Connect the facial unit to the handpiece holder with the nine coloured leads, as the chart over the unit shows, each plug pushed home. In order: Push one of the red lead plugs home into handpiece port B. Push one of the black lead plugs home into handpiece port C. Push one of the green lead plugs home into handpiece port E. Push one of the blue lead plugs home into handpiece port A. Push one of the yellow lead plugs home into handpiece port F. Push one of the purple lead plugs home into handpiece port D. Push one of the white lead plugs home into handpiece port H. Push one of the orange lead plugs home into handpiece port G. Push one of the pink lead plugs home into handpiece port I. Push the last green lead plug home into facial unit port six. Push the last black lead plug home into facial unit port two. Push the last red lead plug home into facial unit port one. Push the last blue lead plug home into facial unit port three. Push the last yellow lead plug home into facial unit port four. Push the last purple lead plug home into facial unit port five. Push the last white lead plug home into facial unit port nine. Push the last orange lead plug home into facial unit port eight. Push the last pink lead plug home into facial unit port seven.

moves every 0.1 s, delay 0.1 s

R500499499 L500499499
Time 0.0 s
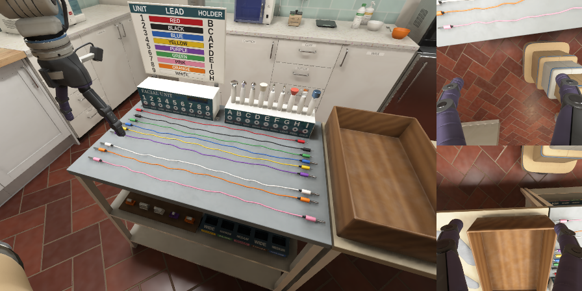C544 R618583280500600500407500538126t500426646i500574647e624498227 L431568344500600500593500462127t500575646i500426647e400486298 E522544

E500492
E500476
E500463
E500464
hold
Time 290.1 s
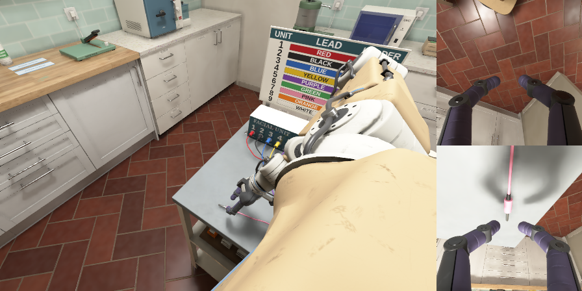C544 R512647341458589517463500407025t500479646i500520647e578546353 L394599218491600500492500400025t500521646i500480647e389518169 E445544

hold
hold
R502509500t500502500i500496499
R503519500500502500500t500506498i500490497
R502520500t500502499i500496499
R501516499t500500501i500502501
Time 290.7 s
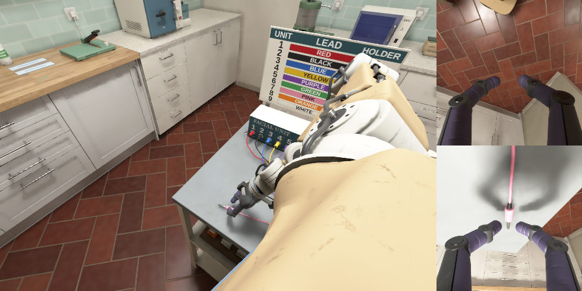C544 R512653341458589517462500408014t500483645i500514645e576551354 L394599218491600500492500400025t500521646i500480647e389518169 E445544

R501512499
R501508499t500499501
hold
hold
hold
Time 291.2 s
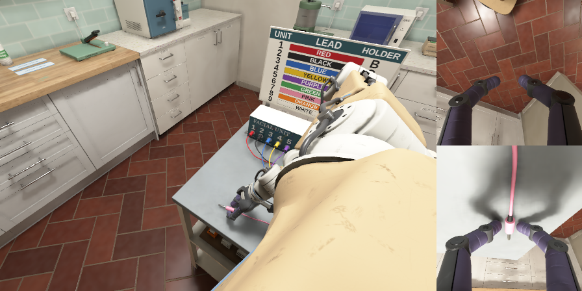C544 R512657342458589518461500408020t500481646i500518646e574554354 L394599218491600500492500400025t500521646i500480647e389518169 E445544

Rt500505500i500495500
hold
hold
R501502498t500505500i500495500
Rt500505500i500495500
Rt500505500i500501500
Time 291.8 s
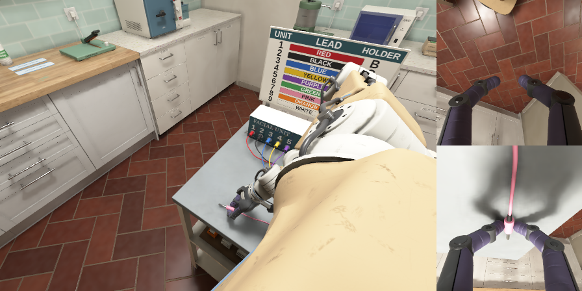C544 R512657342458589518461500408010t500486647i500513647e574554354 L394599218491600500492500400025t500521646i500480647e389518169 E445544

Rt500507497i500489496
Rt500515493i500478489
R501501498t500520489i500469482
R504495500499501500500i500471483
R507488503500504500500t500520490i500471484
R511483507500510500500t500514494i500478490
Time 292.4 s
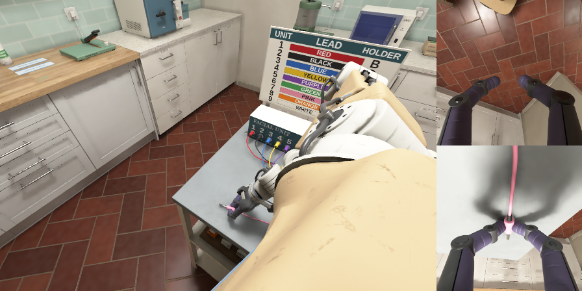C544 R513656342458589518460500408006t500488645i500511646e576551354 L394599218491600500492500400025t500521646i500480647e389518168 E445544

R516482511500515500500t500508497i500487495
R518485513500517500500i500486494
R519488513500518500500
R520488514500518500500
R521489513500518500500
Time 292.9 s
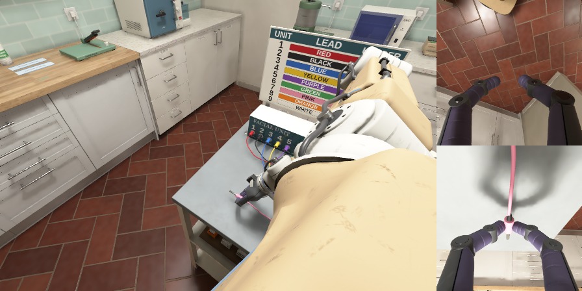C544 R522648349465589529435500424007t500487646i500511646e581543352 L394599218491600500492500400025t500521646i500480647e389518169 E445544

R522491513501518500500
R521492513501517500500
R522492513500518500500e510489494
R522492512500518500500
R523493512500518500500t500510496i500485493
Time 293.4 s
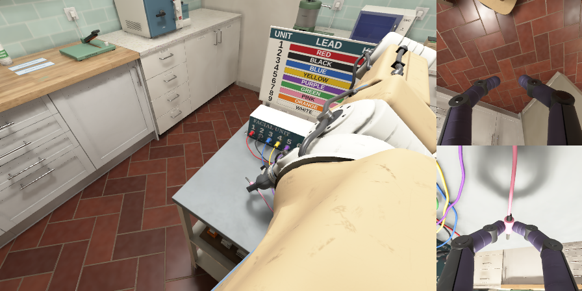C544 R534644358477589539413499451007t500487646i500511646e585536348 L394599218491600500492500400025t500521646i500480647e389518169 E445544

R523494511500517499500t500509496i500486494
R523494511500518499500
R524495512501518500500
R524496511501518500500
R524496510500518500500
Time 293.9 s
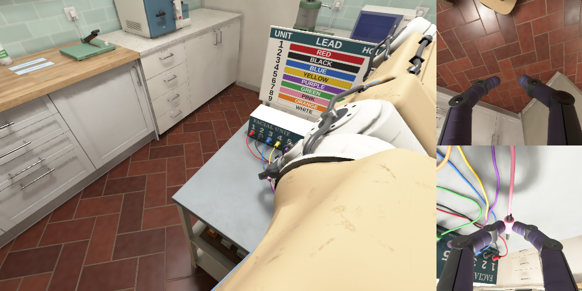C544 R548641365492589545402500483007t500487646i500511646e588531346 L394599218491600500492500400025t500521646i500480647e389518169 E445544

R525496510500518500500
R524497510500517499500
R525498511500518499500
R525499510500518500500
R525500509500518500500
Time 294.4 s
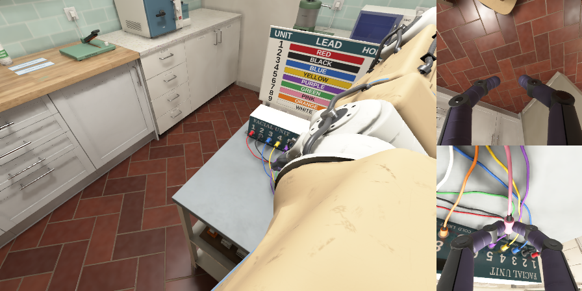C544 R561640371507589545401500516007t500487646i500511646e588528345 L394599218491600500492500400025t500521646i500480647e389518169 E445544

R525502510500518500500
R524504510500518499500
R524505511500518499500
R524508513500517500500t500510496i500485493
R523510514500515500500t500509496i500486494
